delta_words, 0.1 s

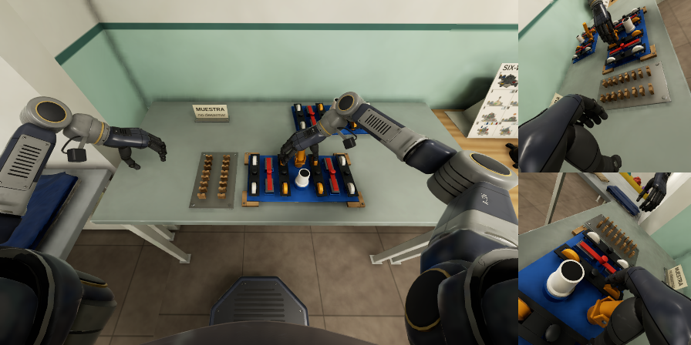R 148 548 439, -1 100 1, -99 -1 -10, 96, tips 15 -12 123, 21 106 124, 4 107 125, -13 107 122, -28 104 102. L -340 473 371, 0 100 0, -87 0 -49, 60, tips 15 -10 124, 21 -85 126, 4 -85 125, -13 -85 122, -27 -87 109. Base. Head 0 55. Camera 1444, 0 82 57, 100 0 0

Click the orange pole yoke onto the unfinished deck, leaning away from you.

R right 1 up 4t500500500i501500501m500500500r500499500l500500500 L right 0 open 1t500500500m500500500r500501500 B500500500 E500500
